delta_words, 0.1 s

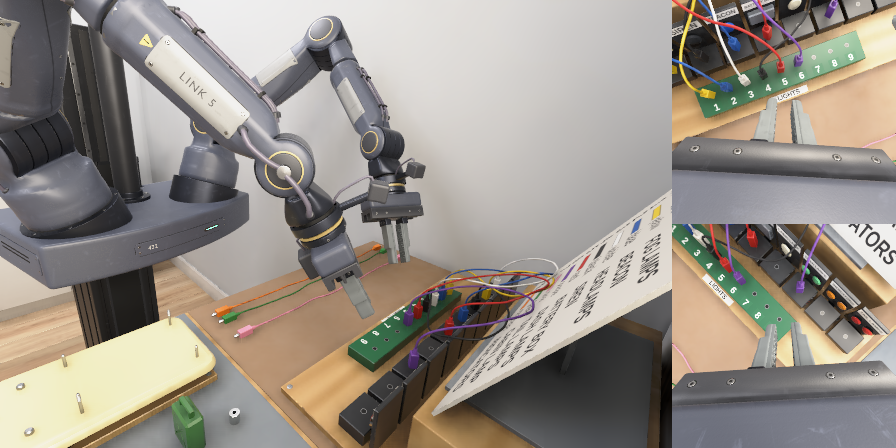R 56 265 408, 50 87 5, 11 0 -99, 16. L 137 265 573, 18 87 -46, -93 0 -36, 16. Base. Camera 382, 2 34 94, 100 -7 0

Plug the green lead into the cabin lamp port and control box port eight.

R left 19 up 12 away 9 tipnear 1 ccw 4 tipleft 7 L right 4 up 12 away 23 tipaway 7 cw 7 tipleft 2 B500500500
